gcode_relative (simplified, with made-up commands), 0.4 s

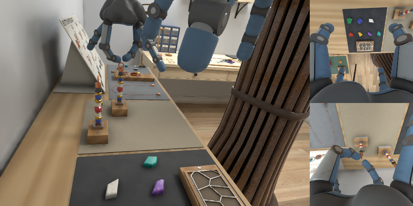R 689 -122 174, 0 1 -100, 94 35 0, 14, tips 0 -16 163, 145 0 158, 0 17 163, -145 0 157. L 752 279 292, 11 -4 -99, 38 -92 8, 195, tips 0 110 179, 110 0 179, 0 -110 179, -110 0 179. Camera 952 411 319, -55 -72 -42, -82 56 12

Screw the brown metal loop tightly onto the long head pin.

T1 G91 G1 X0.1 Y0.0 Z-8.3 A-0.3 B0.1 C24.3 S13.8
